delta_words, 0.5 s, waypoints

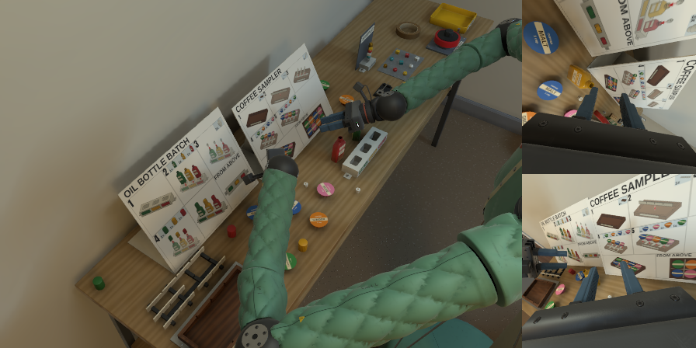R 189 1058 1123, -91 40 6, 16 22 96, 40. L 28 1087 977, -8 69 72, -7 -72 69, 40. Base. Camera 1270, -1 75 66, 100 1 0

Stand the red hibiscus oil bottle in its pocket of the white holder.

R right 27 down 40 away 12 cw 17 tipright 14 L right 14 down 31 away 9 tipnear 3 cw 44 tipleft 44 B500500500
